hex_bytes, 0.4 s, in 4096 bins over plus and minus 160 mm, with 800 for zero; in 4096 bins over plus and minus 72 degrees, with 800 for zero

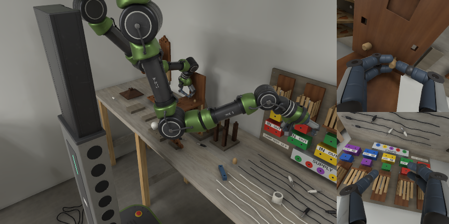R 493 556 801, 52 79 31, -73 24 64, 63, tips 0 -41 145, 12 39 146, -12 39 146. L 117 760 1528, 21 98 -6, -80 21 55, 3, tips 0 13 127, 12 -8 130, -12 -7 130. Base. Camera 1711, -1 50 87, 100 3 0

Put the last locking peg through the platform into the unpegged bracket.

8027FD8028008008007FC80080080080080080080080080080A8308BA800800800FFF80080080080080E7FA80080D7F9800800800
